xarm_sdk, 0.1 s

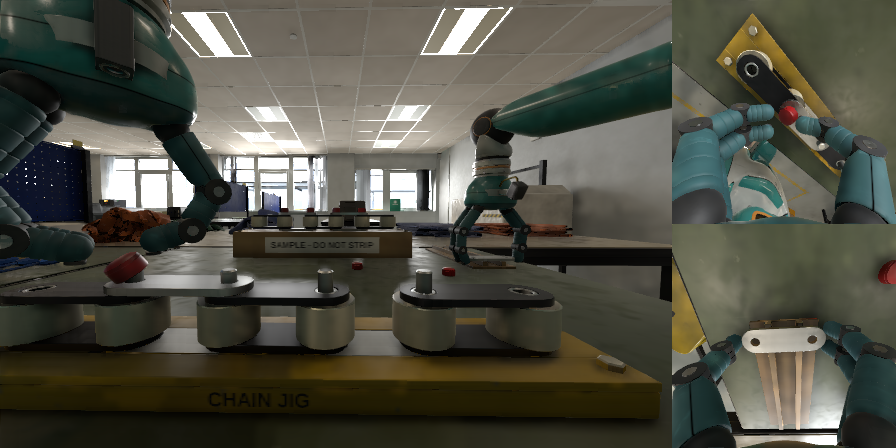R 642 -277 23, 1 0 -100, -3 100 -1, 89, tips 0 -56 145, 12 50 147, -12 50 147. L 329 144 74, 0 2 -100, 72 -70 -1, 21, tips 0 20 129, 12 -18 131, -12 -18 130. Base. Camera 185 2 102, 100 3 -5, 3 -100 0
right.set_servo_cartesian([641.6, -276.5, 23.0, -179.7, 0.5, -178.2])
right.set_gripper_position(600)
right.move_thumb(0.0, -55.9, 145.5)
right.move_index(11.5, 50.4, 146.8)
right.move_middle(-11.5, 50.0, 146.6)
left.set_servo_cartesian([329.5, 144.5, 74.3, -179.2, -0.7, 45.9])
left.set_gripper_position(141)
left.move_thumb(0.0, 20.3, 129.2)
left.move_index(11.5, -17.8, 130.7)
left.move_middle(-11.5, -17.8, 130.4)
base.move(0.0, 0.0, 0.0)

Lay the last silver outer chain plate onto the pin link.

right.set_servo_cartesian([641.6, -276.6, 23.0, -179.7, 0.5, -178.2])
right.set_gripper_position(481)
right.move_thumb(0.0, -46.9, 145.5)
right.move_index(11.5, 45.4, 146.8)
right.move_middle(-11.5, 44.0, 146.6)
left.set_servo_cartesian([321.4, 152.1, 74.3, -180.5, -0.6, 46.0])
left.set_gripper_position(172)
left.move_thumb(0.0, 21.8, 129.2)
left.move_index(11.5, -20.5, 130.6)
left.move_middle(-11.5, -20.6, 130.3)
base.move(0.2, -0.2, 0.0)
